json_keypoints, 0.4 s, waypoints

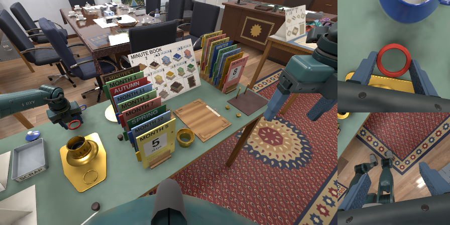R 340 -262 376, 0 0 -100, 0 -100 0, 85. L 586 449 62, 17 12 -98, 55 -83 0, 57. Base. Head 0 45. Camera 111 0 608, 71 0 -70, 0 -100 0
{"right": {"points": [339.4, -261.7, 496.2, 339.3, -209.5, 376.2, 339.8, -314.0, 376.2]}, "left": {"points": [564.7, 434.8, 179.5, 606.9, 417.0, 62.2, 564.4, 480.7, 62.2]}, "base": [0.0, 0.0, 0.000], "head": [0.001, 0.782]}

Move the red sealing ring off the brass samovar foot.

{"right": {"points": [339.2, -261.9, 496.0, 339.2, -209.7, 376.0, 339.6, -314.2, 376.1]}, "left": {"points": [492.5, 353.6, 294.3, 534.2, 347.4, 177.1, 486.9, 394.6, 176.8]}}
